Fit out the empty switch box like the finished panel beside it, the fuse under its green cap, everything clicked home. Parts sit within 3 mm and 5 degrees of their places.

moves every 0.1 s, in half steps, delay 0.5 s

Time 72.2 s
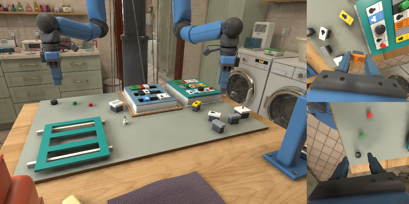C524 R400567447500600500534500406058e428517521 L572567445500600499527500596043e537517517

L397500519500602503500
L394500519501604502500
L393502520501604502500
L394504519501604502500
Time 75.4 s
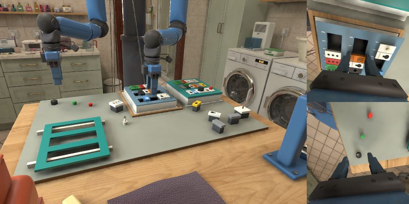C524 R400567447500600499534499406058e429517521 L500581459499600500535500406043e533517531

L500498500
L500486500
L506470498
L533460488
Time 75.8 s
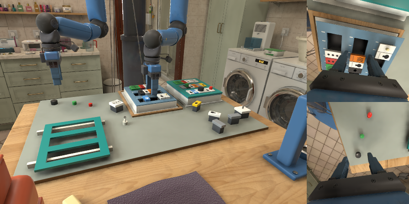C524 R400567447500600500534500406058e428517521 L500581459500600500535500406058e533517531

L563458478
L588472467
L603490461500502500500
L607500460
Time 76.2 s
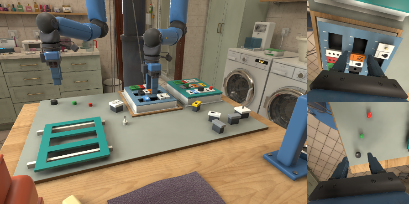C524 R400567447500600500534500406058e428517521 L500578458500600500535500406058e533517531

L607502460
L609500459
L609500459500502497500
L609500459
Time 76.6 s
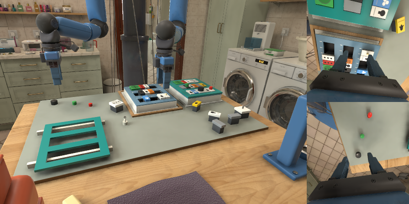C524 R400567447500600500534500406058e428517521 L515571453499600500535501406058e533517531

L609500459499504498500
L609500459
L609500459
L609502459
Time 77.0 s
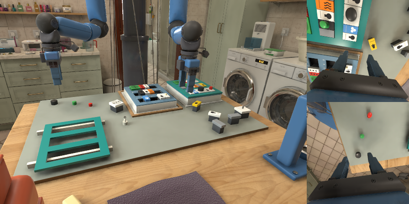C524 R400567447500600500534500406058e429517521 L539571444499600501534501406058e532517524

L606504459499502498500
L599514462
L585524467
L555530479
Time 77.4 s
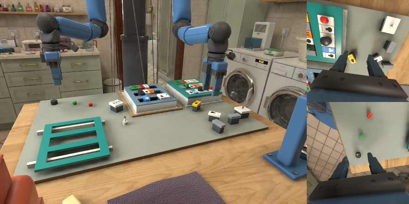C524 R400567447500600500534500406058e429517521 L563571434499600501532501405058e537516512

L524528492
L506518498
hold
hold
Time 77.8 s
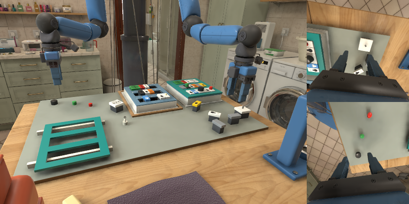C524 R400567447500600500534500406058e429517521 L586573426499600500531501405058e547511498

hold
L502512499
L502524499
L500528500
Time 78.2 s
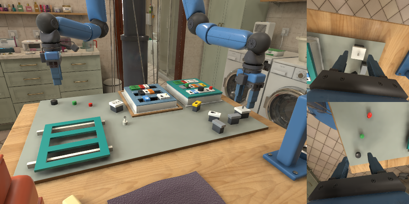C524 R400567447500600500534500406058e429517521 L591578424499600500531500405058e552508492

L500526500500500500473
L500516500
hold
hold
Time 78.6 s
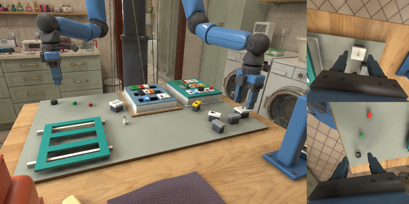C524 R400567447500600500534500406058e428517521 L591580424500600500531500405058e552508492

hold
hold
L500496500
L500484500
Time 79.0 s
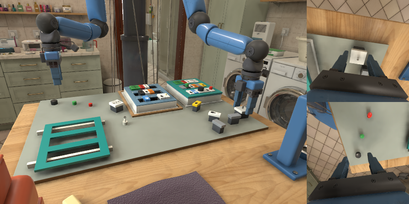C524 R400567447500600500534500406058e428517521 L591585423500600500531500405052e553507491

L498468501
L492440503
L481420504
L446432511
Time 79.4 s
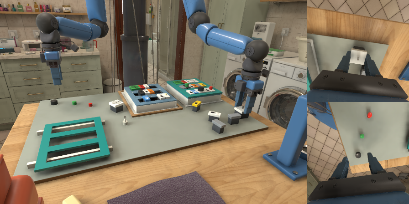C524 R400567447500600500534500406058e428517521 L591585423500600500531500405043e553507491

L409458518
L391480521
L387492522
L384500521
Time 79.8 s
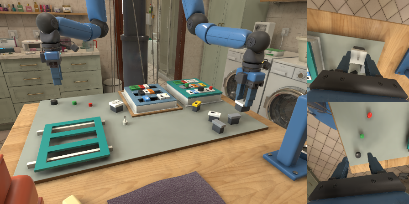C524 R400567447500600500534500406058e428517521 L590575424500600500531500405043e552508493

L385502520501498502500
L387502522
L387500522501498502500
L387500522
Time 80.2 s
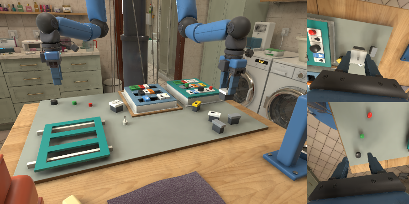C524 R400567447500600500534500406058e428517521 L570566428500600500531500405043e543513501

L387500522498498501500
L385502523
L385502520501498502500
L393506520
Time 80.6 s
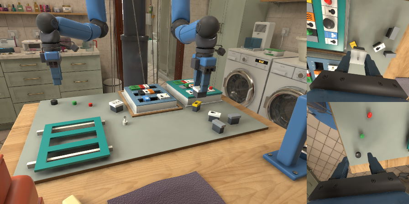C524 R400567447500600500534500406058e428517521 L545566432500600501532500405043e535516510

L406510518
L437518512
L468522504
L488514501
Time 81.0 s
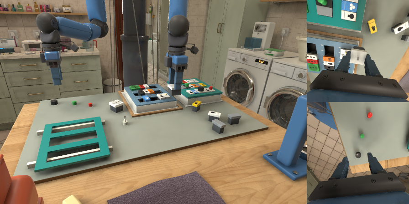C524 R400567447500600500534500406058e428517521 L520567438501600500534500406043e531517516

hold
hold
L500502500500498500500
L498506501500496500500
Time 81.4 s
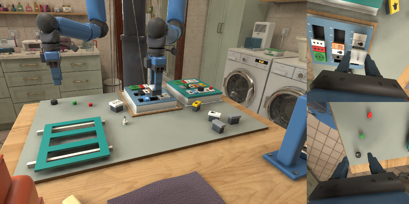C524 R400567447500600500534500406058e428517521 L503569441500600501534501406043e528517516

L498518501
L500532500
L500538500
L500538500
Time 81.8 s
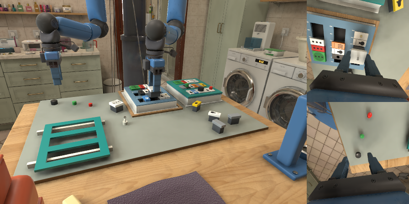C524 R400567447500600500534500406058e428517521 L502571441500600501534501406043e528517516

L500532500
L500524500
L501522502
L501528502
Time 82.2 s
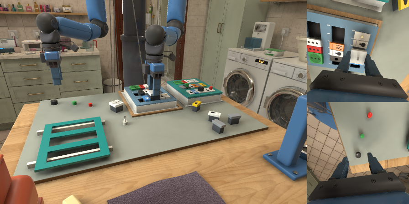C524 R400567447500600500534500406058e428517521 L502576441500600501536501407043e528517516

L501530502
hold
hold
L501514502
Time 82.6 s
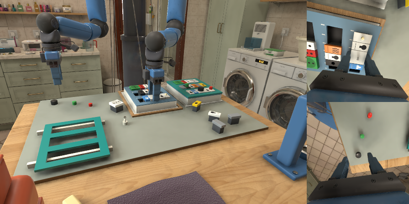C524 R400567447500600499534499406058e429517521 L502581441500600500536500407043e528516516

L501502502500500500515
L500498500
hold
hold
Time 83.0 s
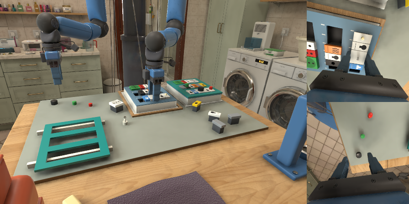C524 R400567448500600499534499406058e429517521 L502581441500600500536500407043e528516515

hold
hold
L500496500
L502482499
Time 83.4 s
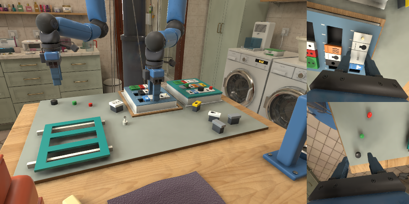C524 R400567447500600500534500406058e428517521 L502581441500600500536500407048e528517516

L509468498
L539460486500492500500
L576460471500480500500
L602476459500464500500
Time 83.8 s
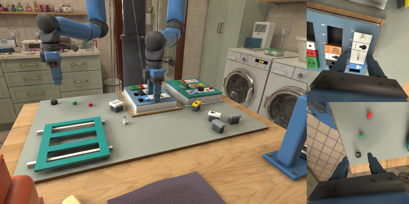C524 R400567447500600500534500406058e428517521 L502580441500600500536500407058e528517516

L614492455502448499500
L617498453502436499500
L618500455500428500500
L617500456499424498500
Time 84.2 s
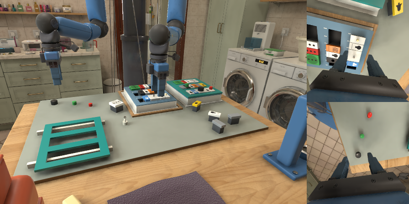C524 R400567447500600500534500406058e428517521 L508573438500600500540500408058e528517516

L617500456500422497500
L618500455500422497500
L617502453499424498500
L609512456499432498500
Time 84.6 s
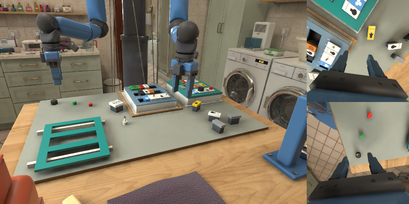C524 R400567447500600500534500406058e429517521 L533571429499600501574501433058e531515509

L596524461500442500500
L564530475499458498500
L530530487499474498500
L508518497499488498500
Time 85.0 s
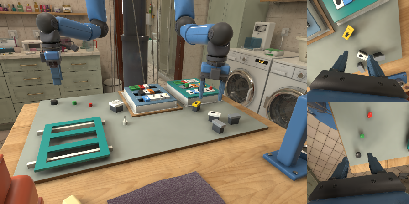C524 R400567447500600500534500406058e429517521 L559571418499600500599501486058e539512497

L500504500
hold
L500500500500500500500
hold
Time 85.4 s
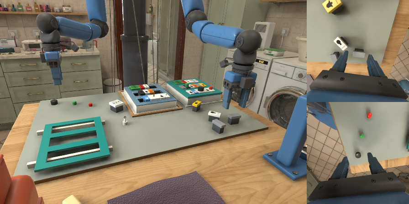C524 R400567447500600500534500406058e429517521 L577577412499600500597501524058e548505486

L500502500
L500512500
L500524500
L502526499
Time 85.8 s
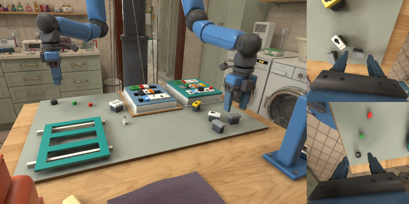C524 R400567447500600500534500406058e429517521 L577578411500600500596500528058e549505485

L500526500500500500473
L500516500
hold
hold
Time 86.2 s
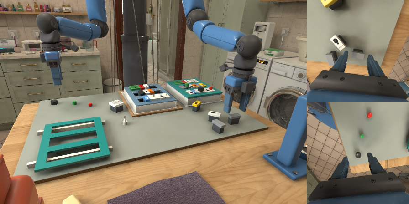C524 R400567447500600500534500406058e428517521 L577580411499600500596501528058e549504484

hold
hold
L500496500
L500482500
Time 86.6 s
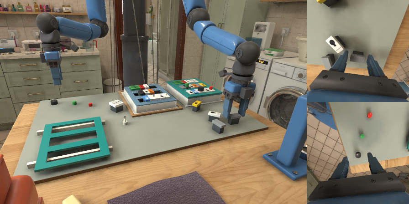C524 R400567447500600500534500406058e428517521 L577585411499600500596501528058e550503483

L498462501
L488434507500502500500
L473414517500504500500
L443434540500516500500
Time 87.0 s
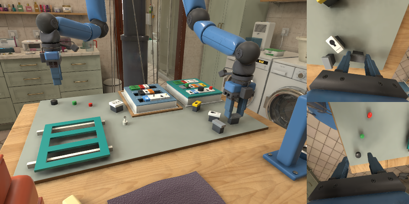C524 R400567447500600500534500406058e428517521 L577585411500600500596501528043e550503483

L411466561501530502500
L395488570503546500500
L394496571502560499500
L395500573500568500500
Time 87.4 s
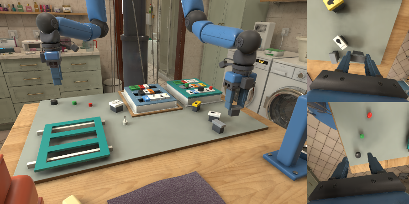C524 R400567447500600500534500406058e428517521 L576574412500600499596500527043e548505486

L396502572501570502500
L396502572501572502500
L395502570501574502500
L394502571501574502500
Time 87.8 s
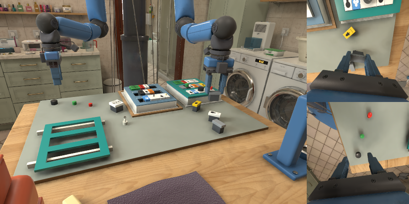C524 R400567447500600500534500406058e428517521 L556566425500600500600500499043e539513500

L394502571501572502500
L400506570501564502500
L409512562501556502500
L439520543501540502500
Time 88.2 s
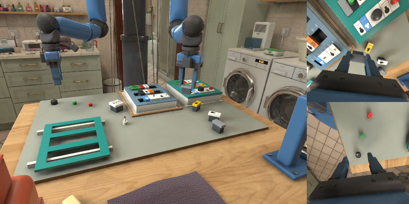C524 R400567447500600500534500406058e428517521 L534566441500600500586500448043e532517519

L468524521501524502500
L488516507
L497506502
hold
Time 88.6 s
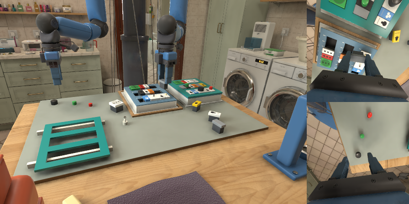C524 R400567447500600500534500406058e428517521 L511567456500600500549500413043e533517532

hold
L500502500500502500500
L500506500
L499518498
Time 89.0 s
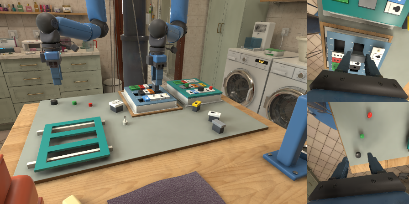C524 R400567447500600500534500406058e428517521 L505571461500600501535501406043e534517534

L500532500
L500538500
L500536500
L500532500
L501530502
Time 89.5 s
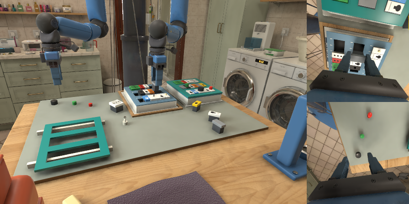C524 R400567447500600500534500406058e429517521 L505571461500600501535501406043e534517535

L501534502
L501532502
hold
L501528502
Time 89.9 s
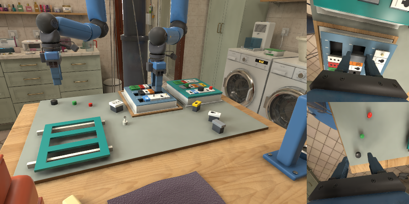C524 R400567447500600500534500406058e429517521 L505579460500600501535501406043e534517534

hold
hold
L501514502
L501502502502500499515
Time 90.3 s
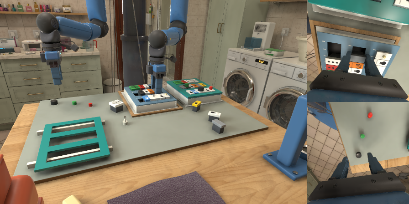C524 R400567447500600499534499406058e429517521 L505581461500600500535500406043e534517534

L500500500
L500498500
hold
L500496503
L500484500
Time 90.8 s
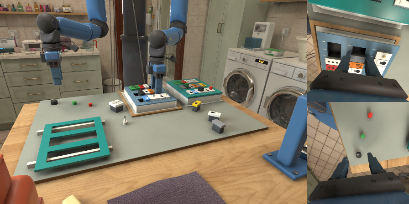C524 R400567447500600500534500406058e429517521 L505581461500600500535500406043e534517534

L506468495
L535458479500508500500
L567458463500520500500
L589474449500540500500
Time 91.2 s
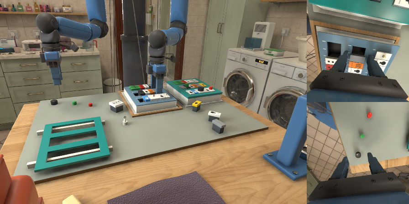C524 R400567447500600500534500406058e428517521 L505581461500600500535500406058e534517534

L601492442500560500500
L606500441500574500500
L606504441500580500500
L600514443499576498500
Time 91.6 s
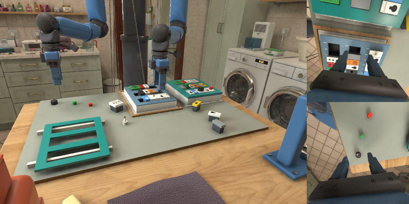C524 R400567447500600500534500406058e428517521 L510573457500600500530500405058e534517534

L589524449499568498500
L558530467500550497500
L526530485499532498500
L509518496499516498500
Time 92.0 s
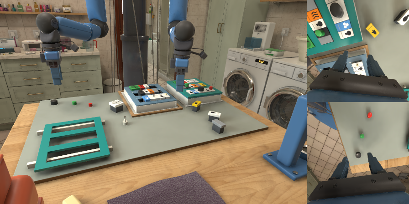C524 R400567447500600500534500406058e428517521 L532571445499600501483501401058e532517526

L502506499
hold
L498500501
L500502500
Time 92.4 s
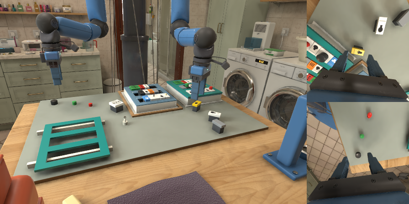C524 R400567447500600500534500406058e429517521 L548577436500600501442501418058e534516514

L500512500
L500522500
L500528500
L501526502500500500473
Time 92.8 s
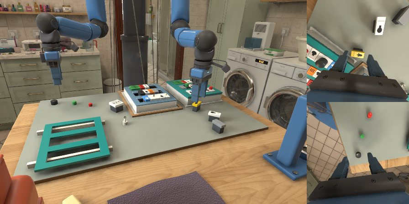C524 R400567447500600500534500406058e429517521 L549578435500600501439501421058e534516513

L501516502
hold
hold
hold
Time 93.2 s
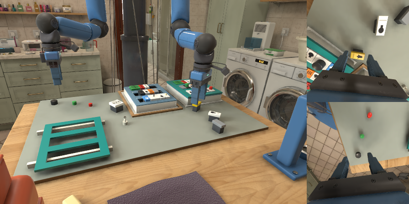C524 R400567447500600500534500406058e428517521 L549582435500600501439501421058e534516513

L500500500
L500496500
L500482500
L498462501
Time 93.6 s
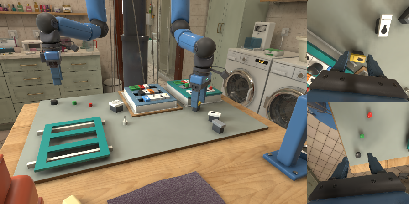C524 R400567447500600500534500406058e428517521 L549585435500600501439501421048e535516513

L489432508500496500500
L470414520500490500500
L439434543500474500500
L412468563500454500500
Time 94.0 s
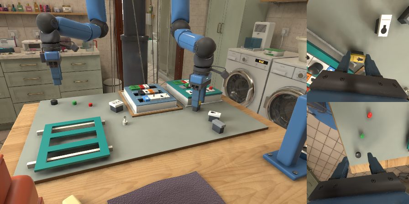C524 R400567447500600500534500406058e428517521 L549584435500600501439501421043e535516513

L402488570501434502500
L401498568501422502500
L404504566501420502500
L410508564501420502500
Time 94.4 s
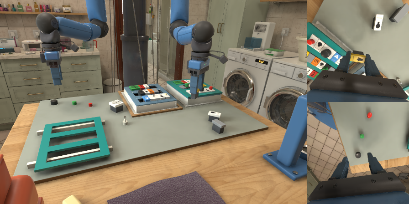C524 R400567447500600500534500406058e428517521 L544569438501600500444500417043e534517516

L431516548501434502500
L459524528501456502500
L481520512500476503500
hold
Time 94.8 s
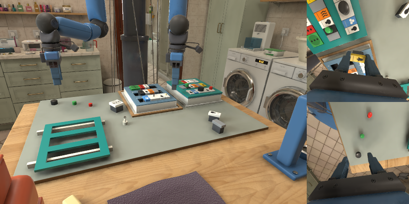C524 R400567447500600500534500406058e428517521 L523566454501600500492500400043e532517531

hold
L501500502
hold
L500500500
